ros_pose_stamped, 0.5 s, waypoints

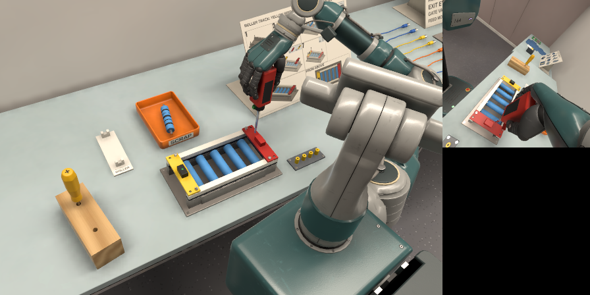R 435 -262 247, -7 0 -100, 11 99 0, 37, tips 16 24 124, 20 75 125, 3 76 125, -13 73 122, -27 74 110. Base. Camera -61 294 865, 50 -43 -75, -61 -79 6
pose: {position: {x: 0.4347, y: -0.2622, z: 0.2471}, orientation: {x: -0.054, y: -0.998, z: -0.001, w: 0.035}}
gripper: {position: 0.0366}
thumb: {thumb_x: 0.0160, thumb_y: 0.0237, thumb_z: 0.1241}
index: {index_x: 0.0204, index_y: 0.0748, index_z: 0.1252}
middle: {middle_x: 0.0032, middle_y: 0.0759, middle_z: 0.1253}
ring: {ring_x: -0.0127, ring_y: 0.0733, ring_z: 0.1217}
little: {little_x: -0.0273, little_y: 0.0737, little_z: 0.1095}
base: {forward: 0.0000, left: 0.0000, turn_left: 0.000}

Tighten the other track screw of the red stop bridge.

pose: {position: {x: 0.4758, y: -0.2660, z: 0.2409}, orientation: {x: -0.200, y: -0.979, z: -0.004, w: 0.041}}
gripper: {position: 0.0211}
thumb: {thumb_x: 0.0137, thumb_y: 0.0508, thumb_z: 0.1150}
index: {index_x: 0.0203, index_y: 0.0609, index_z: 0.1223}
middle: {middle_x: 0.0038, middle_y: 0.0671, middle_z: 0.1230}
ring: {ring_x: -0.0125, ring_y: 0.0679, ring_z: 0.1206}
little: {little_x: -0.0271, little_y: 0.0744, little_z: 0.1096}
base: {forward: 0.0001, left: 0.0002, turn_left: 0.000}
